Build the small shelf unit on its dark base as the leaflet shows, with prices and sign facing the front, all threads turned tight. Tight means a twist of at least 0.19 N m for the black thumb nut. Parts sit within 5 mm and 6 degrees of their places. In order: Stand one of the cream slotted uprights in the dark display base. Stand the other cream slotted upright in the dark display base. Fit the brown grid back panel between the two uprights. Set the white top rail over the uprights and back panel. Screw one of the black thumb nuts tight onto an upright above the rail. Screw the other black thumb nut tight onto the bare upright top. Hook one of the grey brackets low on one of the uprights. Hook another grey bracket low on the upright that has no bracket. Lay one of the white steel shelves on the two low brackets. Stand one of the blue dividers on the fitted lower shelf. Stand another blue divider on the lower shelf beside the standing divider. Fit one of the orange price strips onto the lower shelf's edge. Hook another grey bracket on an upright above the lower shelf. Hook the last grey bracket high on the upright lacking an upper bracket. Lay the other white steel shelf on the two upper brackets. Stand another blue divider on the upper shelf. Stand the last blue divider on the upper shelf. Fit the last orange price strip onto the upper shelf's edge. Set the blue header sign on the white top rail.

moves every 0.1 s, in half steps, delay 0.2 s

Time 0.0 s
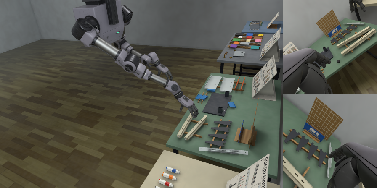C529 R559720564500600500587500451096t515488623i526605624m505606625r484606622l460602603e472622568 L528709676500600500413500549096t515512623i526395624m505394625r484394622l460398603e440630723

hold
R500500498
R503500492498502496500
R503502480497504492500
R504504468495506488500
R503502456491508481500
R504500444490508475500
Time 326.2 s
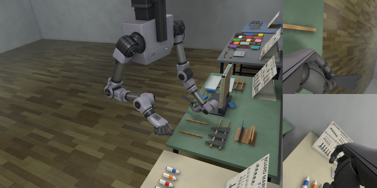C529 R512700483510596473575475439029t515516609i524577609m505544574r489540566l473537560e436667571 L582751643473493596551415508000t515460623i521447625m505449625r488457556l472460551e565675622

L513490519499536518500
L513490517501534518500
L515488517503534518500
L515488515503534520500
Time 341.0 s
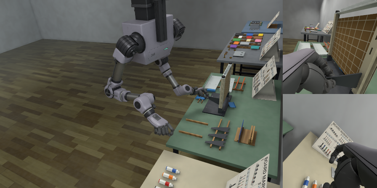C529 R512700483510596473575475439029t515516609i524577609m505544574r489540566l473537560e436667571 L614742643568568472450515415000t515460623i521447624m505449625r488457556l472460551e525661673

L502504500
L500502498
L500502498
hold
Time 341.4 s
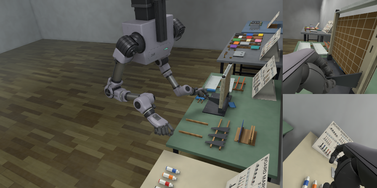C529 R512700483510596473575475439029t515516609i524577609m505544574r489540566l473537560e436667571 L614743643567569473450515415000t515460623i521447624m505449625r488457556l472460551e526661673

hold
hold
Lt501486495i499508497m500507497
Lt500499500i500501500m500501500
Lt500501500i500499500m500499500
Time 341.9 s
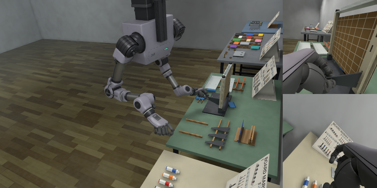C529 R512700483510596473575475439029t515516609i524577609m505544574r489540566l473537560e436667571 L614743643567569473450515415000t515460623i521447624m505449625r488457556l472460551e525661673

hold
Lt500500499i500499499m500499499
Lt500500499m500499499
Lt500504500i500495500m500495500
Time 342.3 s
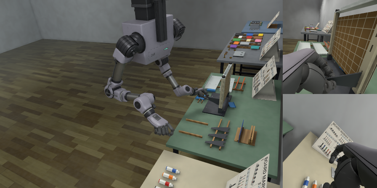C529 R512700483510596473575475439029t515516609i524577609m505544574r489540566l473537560e436667571 L614743643567569473450515415001t515462624i521446625m505447626r488457556l472460551e526661673

Lt500509500i501490500m500489500r500502505l500501504
Lt500508501i501491501r500503506
Lt500504501i500495501r500502508l500501504
Ll500501504
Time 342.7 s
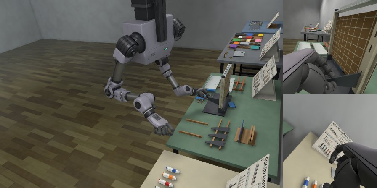C529 R512700483510596473575475439029t515516609i524577609m505544574r489540566l473537560e436667571 L614743643567569473450515415010t515466623i522441624m505442625r488458557l472460551e526661673

Lr500500504l500501504
L498498502l500501504
L494494504l500501502
L487488507
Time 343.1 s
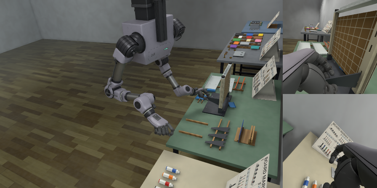C529 R512700483510596473575475439029t515516609i524577609m505544574r489540566l473537560e436667571 L614743643567569473450515415020t514471624i522435625m505436625r489460565l473461557e526661673

L479480509
L475478510
L477480508
L483484507
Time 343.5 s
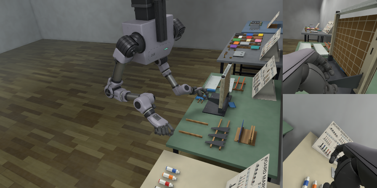C529 R512700483510596473575475439029t515516609i524577609m505544574r489540566l473537560e436667571 L612740644567569473450515415020t514470624i522435625m505436625r489460566l473462559e523659675

hold
hold
hold
hold
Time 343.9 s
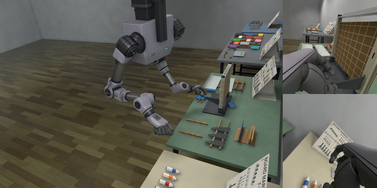C529 R512700483510596473575475439029t515516609i524577609m505544574r489540566l473537560e436667571 L608737646567569473450515415020t514470624i522435625m505436625r489460566l473462559e520656677

hold
Lt500502500i500498500
Lt500510502i501488503m500507496
Lt500524502i502475503m500518477
Lt500533499i503467499m500520461
Lt501531497i503473496m500511459
Lm500503477
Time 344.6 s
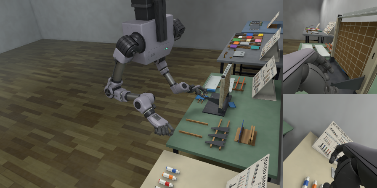C529 R512700483510596473575475439029t515516609i524577609m505544574r489540566l473537560e436667571 L608737646567569473450515415033t514481626i523422629m505445617r489460566l473462559e520656677

Lm500501491
Lm500500496
hold
hold
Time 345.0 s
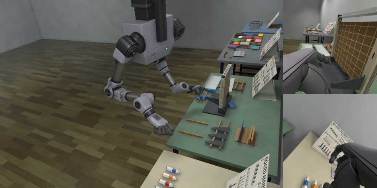C529 R512700483510596473575475439029t515516609i524577609m505544574r489540566l473537560e436667571 L608737646567569473450515415070t515511623i526395625m505457578r489460566l473462559e520656677

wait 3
L498498500496498496500t500492501i500507501
L498496502491494491500t500489501i499510501
L496496504485492485500t500487501i499512501
L496494506481490481500t500489497i499510498
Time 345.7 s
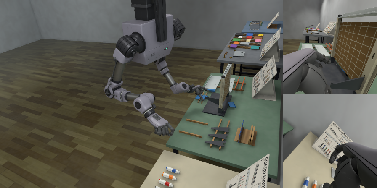C529 R512700483510596473575475439029t515516609i524577609m505544574r489540566l473537560e436667571 L608737646568568472451514414068t515510624i526397625m505457575r489460566l473462559e520656677

L494494506478488476500t500489491i499510493
L494492504476486476500t500489487i499510489
L494492504476486474500t500492488i500509486
L496492504476486474500t500497493i500504493
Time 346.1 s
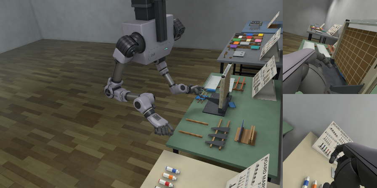C529 R512700483510596473575475439029t515516609i524577609m505544574r489540566l473537560e436667571 L608735647578554470459509409043t516493621i524413623m505457575r489460566l473462559e520657676

L496494506474486474500t500499499i500501499
L494492506474486476500t500496499i500503500m500500498r500500499
L494492504476488476500t500499499i500501498m500500499r500500501
L494492504476488474500t500498499i500502499r500499500
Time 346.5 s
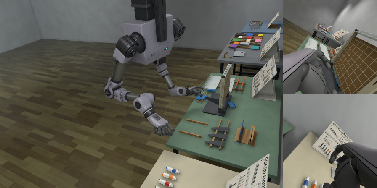C529 R512700483510596473575475439029t515516609i524577609m505544574r489540566l473537560e436667571 L607733648590532470469498405032t516486610i524421612m505457575r489460566l473462559e520659672

L494492504478488476500t500495499i500505499m500500498r500499498l500500498
L494492502479488479500t500501499i500500499m500500501r500501500l500500501
L492494501483490483500r500501501l500500501
L494496500489494487500
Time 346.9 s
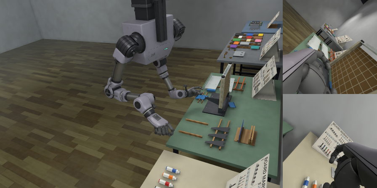C529 R512700483510596473575475439029t515516609i524577609m505544574r489540566l473537560e436667571 L606730649596511475476486404027t516482609i523425611m505457573r489459565l473462559e521662669

L498498500494496494500
hold
hold
hold
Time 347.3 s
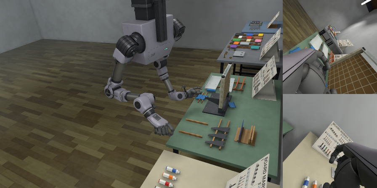C529 R512700483510596473575475439029t515516609i524577609m505544574r489540566l473537560e436667571 L605729649598499479480479404030t516484608i524423610m505457575r489460566l473462560e522664666

B503498497
B511491489
B522481477
L501500492 B533471465
B541465457
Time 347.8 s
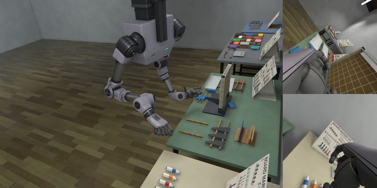C529 R511700481510596474574475438029t515516609i524577609m505544574r489540566l473537560e436667570 L605729647598499478479479404030t516484608i524423610m505457575r489460566l473462560e523664664

B544462454
B543462455
B539465458
B533472465
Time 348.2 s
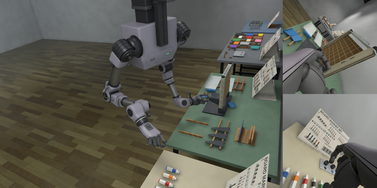C529 R498699459507596472567475430029t515516609i524577609m505544574r489540566l473537560e434667556 L611729612594499467468479408030t516484608i524423610m505457575r489460566l473462560e531664640

B524480474
B512490487
hold
hold
